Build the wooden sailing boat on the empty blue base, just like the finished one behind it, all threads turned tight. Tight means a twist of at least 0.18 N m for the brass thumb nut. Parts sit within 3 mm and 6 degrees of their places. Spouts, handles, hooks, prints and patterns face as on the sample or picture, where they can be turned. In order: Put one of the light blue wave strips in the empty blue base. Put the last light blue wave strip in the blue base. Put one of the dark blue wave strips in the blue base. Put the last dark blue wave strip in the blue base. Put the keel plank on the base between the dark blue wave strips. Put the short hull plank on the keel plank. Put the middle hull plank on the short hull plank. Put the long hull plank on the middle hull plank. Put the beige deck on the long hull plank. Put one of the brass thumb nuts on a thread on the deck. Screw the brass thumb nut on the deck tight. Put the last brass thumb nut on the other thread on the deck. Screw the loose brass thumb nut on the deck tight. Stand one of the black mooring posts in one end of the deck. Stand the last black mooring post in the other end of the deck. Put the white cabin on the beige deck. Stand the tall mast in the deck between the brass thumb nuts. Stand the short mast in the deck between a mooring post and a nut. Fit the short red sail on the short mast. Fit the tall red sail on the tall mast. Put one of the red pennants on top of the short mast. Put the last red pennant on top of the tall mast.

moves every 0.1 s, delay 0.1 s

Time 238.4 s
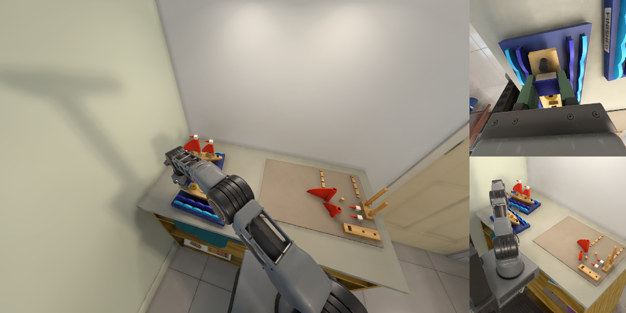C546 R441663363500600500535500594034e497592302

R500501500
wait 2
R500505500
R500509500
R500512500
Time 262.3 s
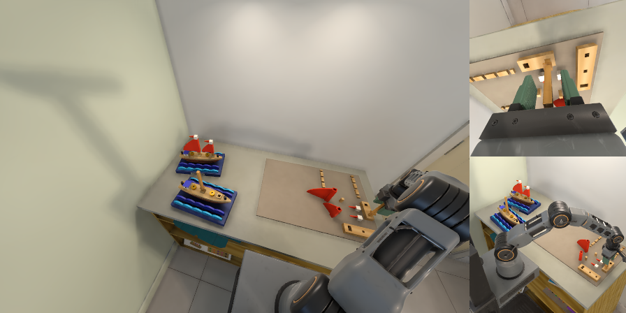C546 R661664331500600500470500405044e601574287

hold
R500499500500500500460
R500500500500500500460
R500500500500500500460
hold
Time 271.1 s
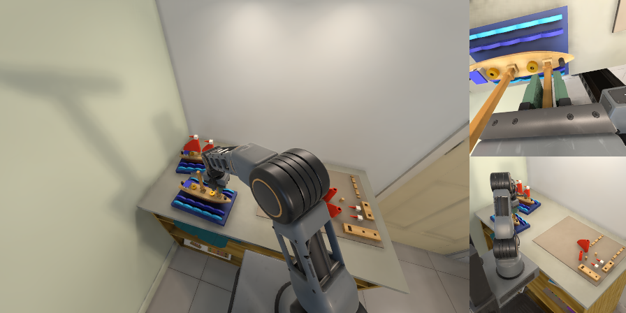C546 R482649347500600500594500465022e522554288

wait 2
R500487500
R500474501
R500468500
R502469500500499500513
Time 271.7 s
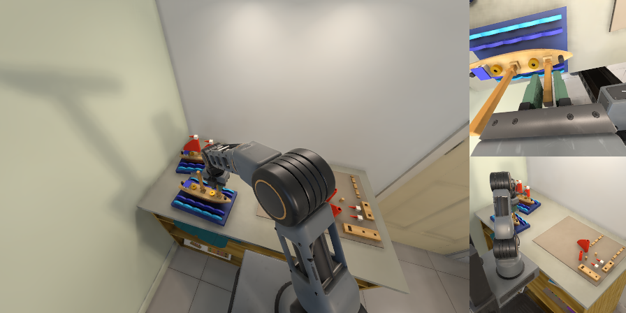C546 R482642348500600501594500465022e524551285

R512470499500497500500
R526473497500495499500
R540488496500493499500
R549503495500491500500
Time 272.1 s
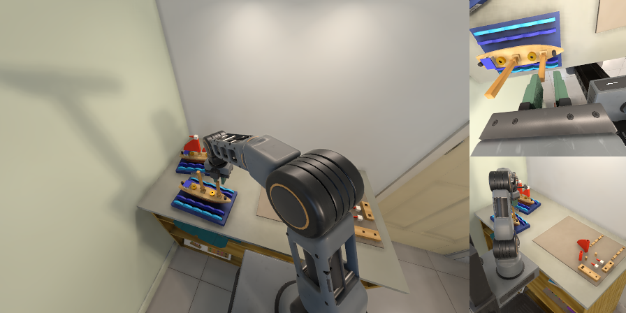C546 R489630347500600501596500471025e530546279

R554511495500490500500
R555511494500491500500
R554511494500492500500
R554511494500492499500
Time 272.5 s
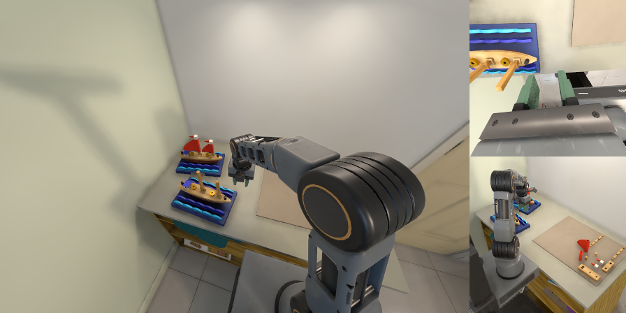C546 R510633345500600501599500483035e537543275

R555512494500493499500
R555512494499494499500
R554511495499494499500
R554511495500495500500
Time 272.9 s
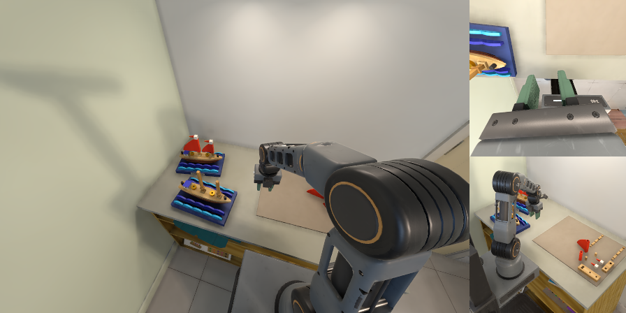C546 R536639342500600500600500495035e546541272

R554512495500495500500
R554512495500495499500
R554511495500496499500
R555511494500496499500
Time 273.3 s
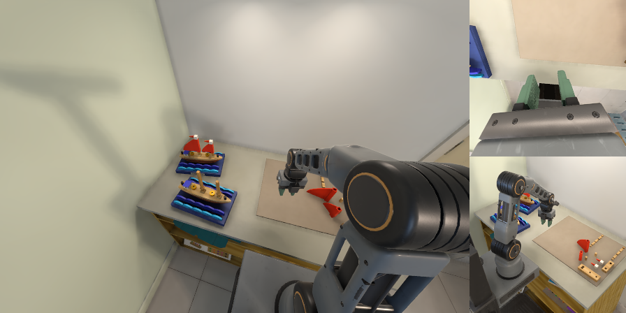C546 R560644339500600500600500502035e552542274

R555512494500495499500
R555512495500494499500
R555511496500494500500
R555511496500494500500
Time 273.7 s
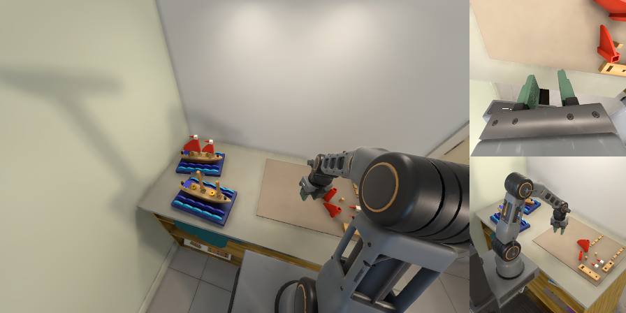C546 R584649337500600500599500511035e561544277

R555512495500493499500
R554513495500493499500
R553515495500492499500
R548519496500492499500
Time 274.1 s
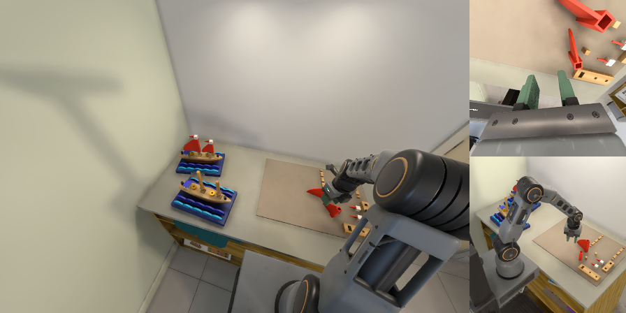C546 R607654334500600500598500521035e573550282

R533525498500495499500
R517528500500498500500
R506519500
hold
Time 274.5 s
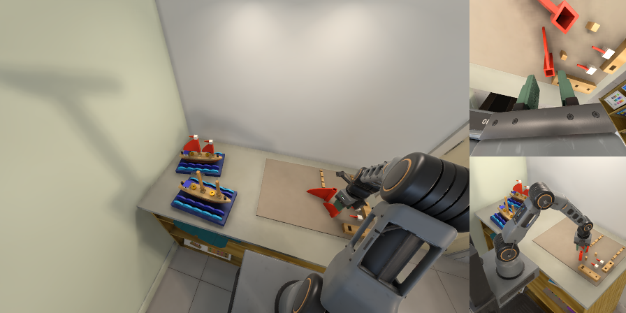C546 R619665333499600500596501527035e581556286

R500500500500500499500
hold
hold
hold
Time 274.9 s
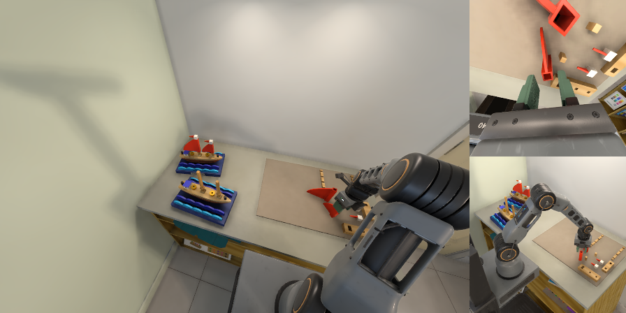C546 R619665333500600500596500527035e581556287

hold
hold
R500511501
R500523501
R500527501
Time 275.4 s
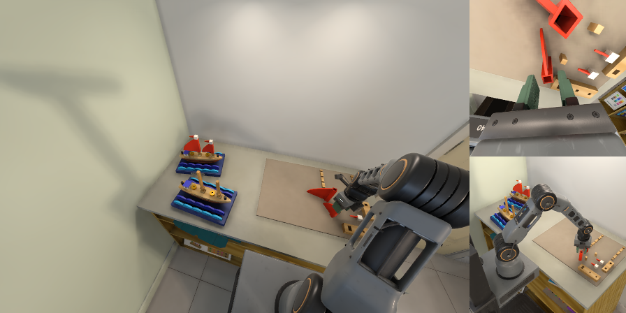C546 R619670333500600500596500527035e582558289

R500524500
R499514499
R500505500
R500500500
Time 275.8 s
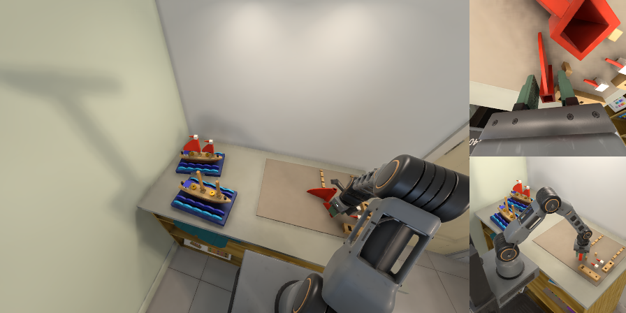C546 R619677333500600500596500527035e585562292

R500500500500500500465
hold
hold
hold
hold
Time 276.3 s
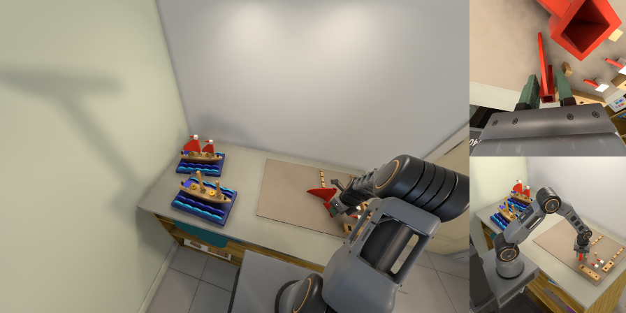C546 R619677333500600500596500527022e585562292

hold
hold
hold
R500487500
R500474500
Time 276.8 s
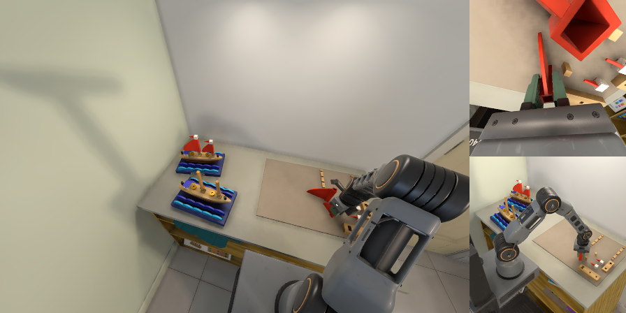C546 R619676333500600500596500527018e584561291

R497466500
R492465501500499500500
R477467503500496500500
R461472504500494500500
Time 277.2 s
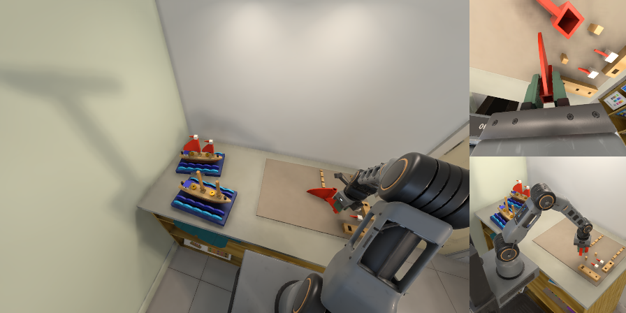C546 R617662334501600500596499529018e576553284

R452478505500492500500
R449481505500491501500
R449482505499490501500
R449483505499489501500
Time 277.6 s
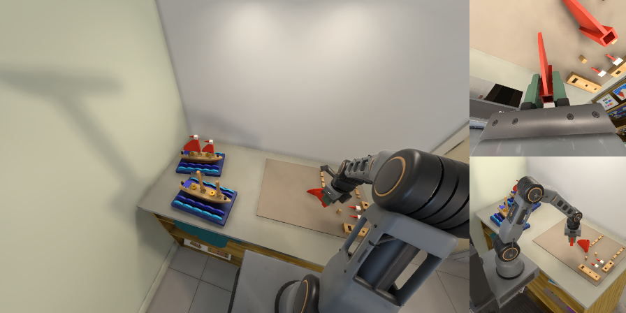C546 R596652336501600500592499540018e564546279

R449484505500489501500
R448483505500489501500
R448482505500488500500
R448483505500488500500
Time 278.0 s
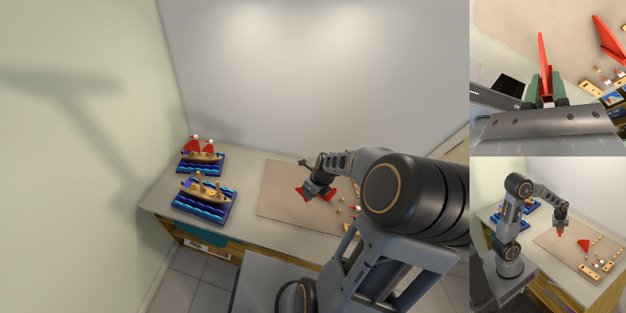C546 R573644338501600500584499555018e554542273

R449483506500487501500
R449483506500487501500
R448483506500488501500
R448483506500488501500
